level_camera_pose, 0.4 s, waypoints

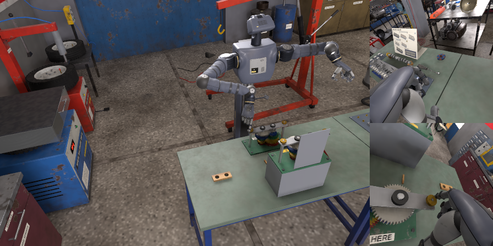R 331 1068 1354, 0 100 -1, -28 -1 -96, 75, tips 15 -12 123, 17 113 121, 7 44 74, -10 40 66, -22 38 59. L 925 875 1483, -16 94 -30, -90 -1 44, 30, tips 16 -16 107, 16 -78 108, 6 -43 74, -10 -40 66, -22 -39 59. Base. Camera 1230, -5 60 80, 100 9 0
R583767588500600499472499404075t500500500i500500500m500500500r500500500l500500500 L731719621484594470410499544030t500500500i500500500m500500500r500500500l500500500 B500500500

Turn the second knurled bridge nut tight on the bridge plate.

R581767585500600500471500404070i497492504 L731718621485594469410499544030i500499500 B500500499
